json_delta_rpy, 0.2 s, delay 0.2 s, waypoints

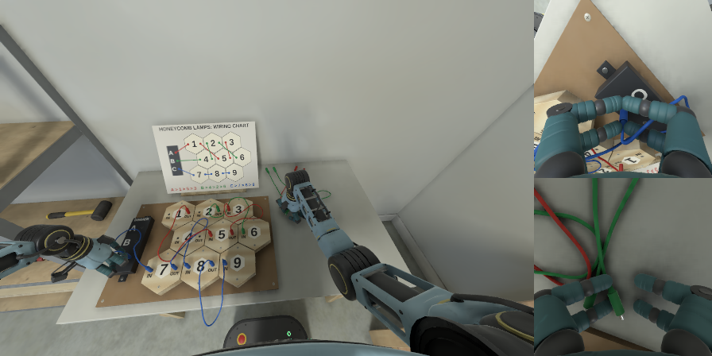R 520 -139 -6, 0 1 -100, -84 -54 0, 23, tips 18 -19 108, 19 20 109, -19 20 109, -19 -20 109. L 363 453 60, 11 -13 -99, 71 71 -2, 0, tips 19 5 108, 19 -6 109, -19 -8 111, -19 9 110. Base. Head -5 48. Camera 131 -3 671, 67 -6 -74, -9 -100 0

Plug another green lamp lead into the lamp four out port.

{"right": {"position": {"x": 0.0, "y": -0.1, "z": -2.0}, "rotation": {"roll": -0.1, "pitch": 0.6, "yaw": 0.0}, "grip": 0.25, "thumb": {"thumb_x": 0.0, "thumb_y": -5.0, "thumb_z": 4.0}, "index": {"index_x": 0.0, "index_y": 0.3, "index_z": 0.1}, "middle": {"middle_x": 0.0, "middle_y": 1.3, "middle_z": 0.6}, "ring": {"ring_x": 0.0, "ring_y": 0.1, "ring_z": -0.8}}, "left": {"position": {"x": 0.1, "y": -0.4, "z": 2.3}, "rotation": {"roll": -0.1, "pitch": -0.2, "yaw": 0.0}, "thumb": {"thumb_x": 0.0, "thumb_y": -3.9, "thumb_z": -2.6}, "index": {"index_x": 0.0, "index_y": 6.7, "index_z": -4.9}, "middle": {"middle_x": 0.0, "middle_y": 8.6, "middle_z": -6.3}, "ring": {"ring_x": 0.0, "ring_y": -7.9, "ring_z": -6.1}}, "base": {"forward": -0.5, "left": 0.0, "turn_left": 0.0}}
